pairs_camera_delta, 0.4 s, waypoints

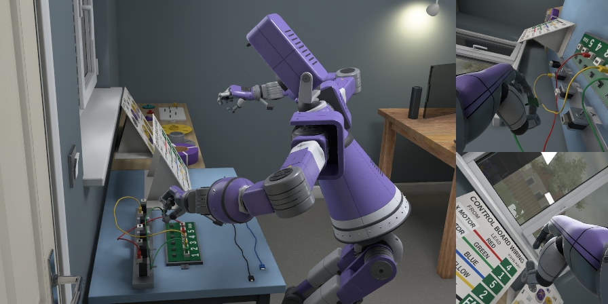R -21 -181 2108, -70 57 44, -72 -51 -48, 14, tips 17 27 106, 17 67 108, 7 43 74, -10 40 66. L -197 186 1530, -74 57 35, 10 61 -78, 4, tips 18 -33 106, 20 -59 109, 7 -45 63, -10 -43 56. Base. Camera 843, 3 -95 -32

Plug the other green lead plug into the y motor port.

R: position x=+0 y=+0 z=+0 grip=+1 thumb thumb_x=-1 thumb_y=+0 thumb_z=+0 index index_x=+0 index_y=+1 index_z=+0 middle middle_x=+0 middle_y=+0 middle_z=+0 ring ring_x=+0 ring_y=+0 ring_z=+0 | L: position x=-66 y=+32 z=+22 rotation rx=-11.8 ry=-7.4 rz=+9.8 grip=-4 thumb thumb_x=+2 thumb_y=-19 thumb_z=-11 index index_x=+2 index_y=+19 index_z=-13 middle middle_x=+0 middle_y=+0 middle_z=+1 ring ring_x=+0 ring_y=+0 ring_z=+0 | base forward=+0 left=+0 turn_left=+0.0
